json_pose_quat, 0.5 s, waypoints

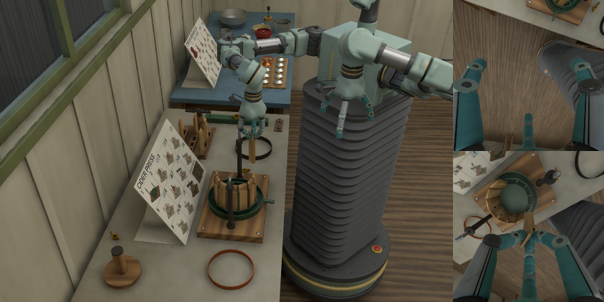R 498 -67 1041, 0 -1 -100, -96 29 0, 2, tips 0 -13 146, 7 5 144, -4 5 145. L 399 233 1211, 0 0 -100, 0 -100 0, 142, tips 0 82 147, 71 -41 147, -71 -41 147. Base. Camera 1344 901 1926, -48 -64 -60, -79 62 -2
{"right": {"position": [0.498, -0.067, 1.041], "rotation": [0.004, 0.594, -0.805, 0.001], "gripper": 0.002, "thumb": [0.000, -0.013, 0.146], "index": [0.007, 0.005, 0.144], "middle": [-0.004, 0.005, 0.145]}, "left": {"position": [0.399, 0.233, 1.211], "rotation": [0.000, 1.000, 0.000, -0.001], "gripper": 0.142, "thumb": [0.000, 0.082, 0.147], "index": [0.071, -0.041, 0.147], "middle": [-0.071, -0.041, 0.147]}, "base": [0.000, 0.000, 0.000]}

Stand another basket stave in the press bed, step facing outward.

{"right": {"position": [0.498, -0.060, 0.947], "rotation": [0.001, 0.589, -0.808, 0.011], "gripper": 0.022, "thumb": [0.000, 0.011, 0.131], "index": [-0.018, -0.010, 0.123], "middle": [0.022, -0.013, 0.121]}, "left": {"position": [0.398, 0.232, 1.211], "rotation": [0.000, 1.000, 0.000, 0.000]}}
